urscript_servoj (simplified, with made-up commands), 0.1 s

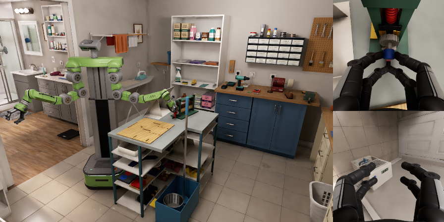R joints 38 -15 82 52 26 -88 25, 547 -554 193, 56 -43 -71, 56 -43 71, 53, tips 19 -34 146, 18 35 146, -18 35 146, -18 -34 146. L joints 79 5 62 41 116 107 -69, 70 772 103, -43 39 -82, 67 74 0, 17, tips 18 17 146, 18 -16 146, -18 -5 146, -18 6 146. Torso joints 683. Base. Camera 2200 646 896, -94 2 -35, 2 100 1
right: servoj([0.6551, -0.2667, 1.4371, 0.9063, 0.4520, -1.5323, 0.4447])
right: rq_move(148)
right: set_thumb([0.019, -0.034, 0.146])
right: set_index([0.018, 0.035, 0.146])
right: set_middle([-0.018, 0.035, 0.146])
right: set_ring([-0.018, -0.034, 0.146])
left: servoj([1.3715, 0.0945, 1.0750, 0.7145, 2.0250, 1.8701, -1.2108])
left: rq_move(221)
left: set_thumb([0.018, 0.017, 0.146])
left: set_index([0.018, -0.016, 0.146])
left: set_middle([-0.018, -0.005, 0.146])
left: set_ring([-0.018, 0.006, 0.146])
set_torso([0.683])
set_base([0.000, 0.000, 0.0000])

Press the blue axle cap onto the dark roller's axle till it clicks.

right: rq_move(147)
left: servoj([1.3768, 0.0993, 1.0707, 0.7122, 2.0293, 1.8642, -1.2116])
left: rq_move(251)
left: set_thumb([0.018, 0.001, 0.139])
left: set_index([0.018, 0.005, 0.137])
left: set_middle([-0.018, 0.018, 0.133])
left: set_ring([-0.018, -0.017, 0.134])
set_base([0.000, 0.000, -0.0003])
